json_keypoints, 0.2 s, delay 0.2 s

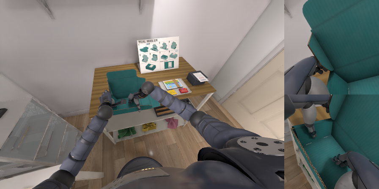R 496 -55 851, -26 10 -96, 87 45 -19, 96, tips 15 -7 123, 21 106 124, 4 106 125, -13 107 121, -28 104 102. L 570 88 882, 44 -11 -89, -89 -22 -41, 85, tips 17 1 125, 20 -96 126, 4 -101 125, -13 -101 121, -28 -101 104. Base. Head -14 50. Camera 121 -18 1424, 63 -16 -76, -24 -97 0
{"right": {"points": [527.2, -67.4, 966.3, 445.1, -81.2, 862.1, 546.3, -28.9, 840.1], "thumb": [15.4, -7.5, 122.9], "index": [21.1, 105.9, 124.1], "middle": [3.9, 106.4, 125.2], "ring": [-12.7, 107.1, 121.3], "little": [-28.1, 104.4, 102.2]}, "left": {"points": [517.4, 101.7, 989.4, 523.3, 76.7, 860.9, 616.3, 99.9, 903.5], "thumb": [17.1, 1.2, 125.1], "index": [20.3, -96.1, 125.7], "middle": [3.6, -101.3, 125.2], "ring": [-12.7, -100.8, 121.3], "little": [-28.2, -101.4, 103.9]}, "base": [0.0, 0.0, 0.000], "head": [-0.244, 0.872]}

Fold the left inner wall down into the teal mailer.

{"right": {"points": [530.9, -66.6, 950.3, 443.2, -82.6, 851.3, 542.3, -30.0, 822.7], "thumb": [14.0, -6.4, 123.1], "index": [21.1, 105.6, 124.3], "middle": [3.8, 113.7, 125.2], "ring": [-12.6, 106.9, 121.4], "little": [-28.2, 104.3, 102.2]}, "left": {"points": [507.6, 76.9, 983.9, 521.4, 75.3, 855.1, 600.3, 110.5, 899.9], "thumb": [15.0, -5.8, 124.5], "index": [21.3, -100.4, 125.0], "middle": [3.6, -92.9, 125.2], "ring": [-12.7, -90.6, 121.3], "little": [-28.2, -98.1, 105.5]}, "base": [0.1, 0.0, 0.000]}
